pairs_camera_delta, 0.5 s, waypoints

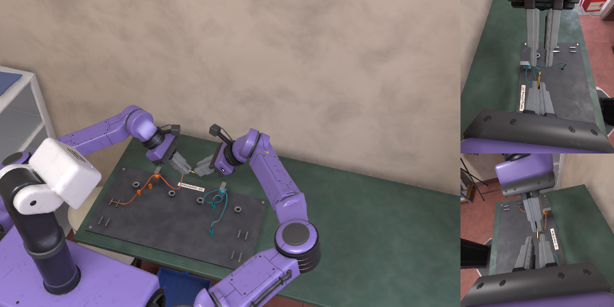R -84 44 1355, -71 31 63, 27 -70 66, 14. L -136 47 1386, 61 65 45, -38 74 -55, 2. Base. Camera 1196, 4 -68 -73

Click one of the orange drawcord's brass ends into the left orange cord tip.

R: position x=-55 y=+42 z=+56 rotation rx=+4.0 ry=-3.6 rz=+14.5 | L: position x=-53 y=-29 z=+20 rotation rx=+40.2 ry=+19.4 rz=+35.6 grip=-2
